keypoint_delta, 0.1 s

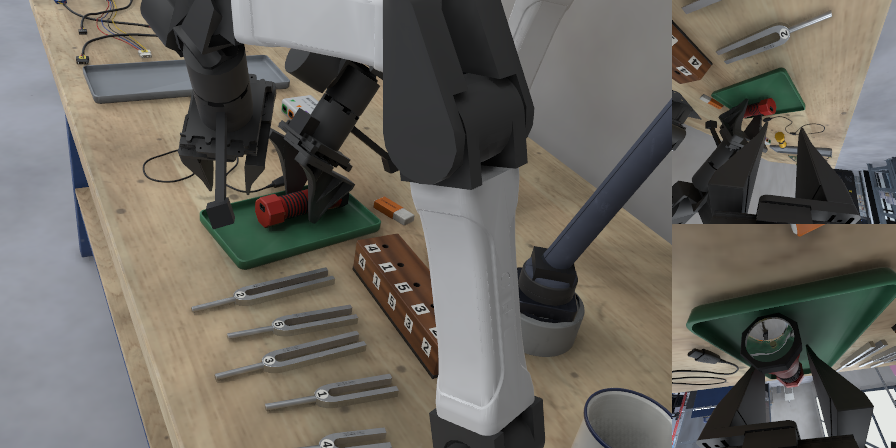R 13 548 874, -46 82 -32, 56 -1 -83, 55. L -77 436 726, 6 83 55, -100 3 7, 40. Camera 567, 6 55 83, 99 -10 0

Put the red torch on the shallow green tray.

R502497501503502500503501500 L500500500
